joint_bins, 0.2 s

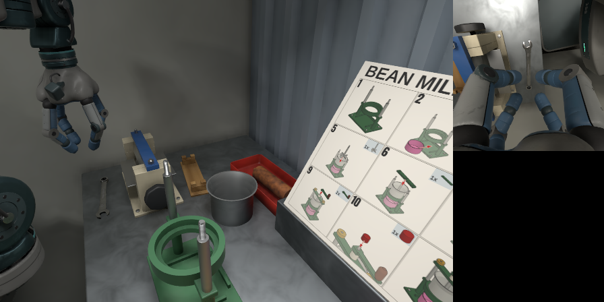R joints 31 -77 -19 116 -1 83 -76, 367 86 179, 0 0 -100, -53 85 0, 37, tips 0 -28 157, 28 0 157, 0 28 158, -28 0 157. Torso joints 519. Base. Camera 364 -529 431, 45 75 -48, 85 -52 -2

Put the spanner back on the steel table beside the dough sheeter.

done
